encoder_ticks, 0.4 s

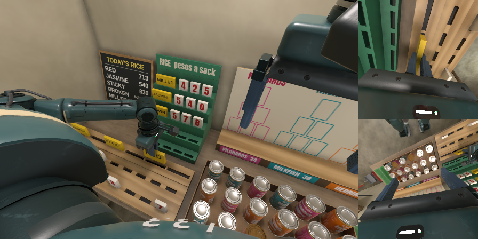R joints 123 16 -81 107 -54 97 -84, 288 3 471, 0 0 -100, 0 100 0, 110. L joints 32 72 -54 116 66 -79 141, 355 340 105, 1 1 -100, -99 -17 -1, 11. Torso joints 490. Base. Head 34 43. Camera 98 47 623, 60 41 -68, 56 -83 0
3446,2227,1129,3265,1432,3147,1092,110,2418,2865,1432,3370,2804,1146,3651,11,490,0,0,2048,2438,2536

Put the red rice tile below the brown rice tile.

3447,2226,1129,3264,1432,3147,1093,110,2508,2863,1492,3280,2893,1049,3541,6,490,0,0,2048,2438,2536
